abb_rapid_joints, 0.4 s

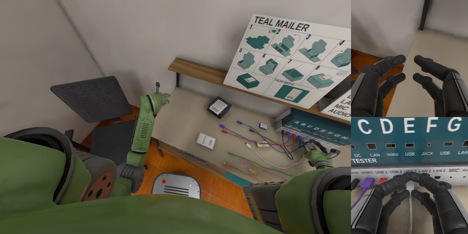R joints 75 20 38 16 95 -64 10, 435 -752 57, 90 -28 -34, -30 -95 0, 0, tips 18 -3 146, 18 6 146, -18 10 148, -18 -8 148. L joints -6 -28 58 89 152 85 -109, 585 156 161, 74 -2 -67, -2 -100 1, 13, tips 18 15 146, 18 -14 147, -18 -14 147, -18 14 147. Torso joints 701. Base. Camera 100 7 733, 52 7 -85, 13 -99 0
T_ROB_R: MoveAbsJ [75.0,19.7,37.5,15.5,94.9,-63.6,9.8], vmax, fine, tool0;
T_ROB_R: g_MoveTo 0.0;
T_ROB_R: Set_thumb [18.4,-3.0,146.0];
T_ROB_R: Set_index [18.4,6.1,146.4];
T_ROB_R: Set_middle [-18.4,10.4,147.8];
T_ROB_R: Set_ring [-18.4,-7.6,147.6];
T_ROB_L: MoveAbsJ [-6.4,-28.5,58.5,89.4,151.5,84.9,-109.4], vmax, fine, tool0;
T_ROB_L: g_MoveTo 13.2;
T_ROB_L: Set_thumb [18.4,14.7,146.5];
T_ROB_L: Set_index [18.4,-14.5,146.6];
T_ROB_L: Set_middle [-18.4,-14.4,146.6];
T_ROB_L: Set_ring [-18.4,14.5,146.6];
Set_torso [701.0];
Set_base [0.0,0.0,0.0];

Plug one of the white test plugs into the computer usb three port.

T_ROB_R: MoveAbsJ [74.9,22.2,35.2,14.8,95.2,-63.2,9.0], vmax, fine, tool0;
T_ROB_R: Set_thumb [18.4,26.0,125.7];
T_ROB_R: Set_index [18.4,-34.8,114.7];
T_ROB_R: Set_middle [-18.4,-34.4,113.8];
T_ROB_R: Set_ring [-18.4,35.3,113.6];
T_ROB_L: MoveAbsJ [-6.5,-28.4,58.5,89.3,151.4,84.9,-109.4], vmax, fine, tool0;
T_ROB_L: g_MoveTo 12.9;
T_ROB_L: Set_thumb [18.4,14.8,147.0];
T_ROB_L: Set_index [18.4,-14.8,146.7];
T_ROB_L: Set_middle [-18.4,-14.7,146.7];
T_ROB_L: Set_ring [-18.4,14.8,146.7];
Set_base [-0.1,0.0,0.0];
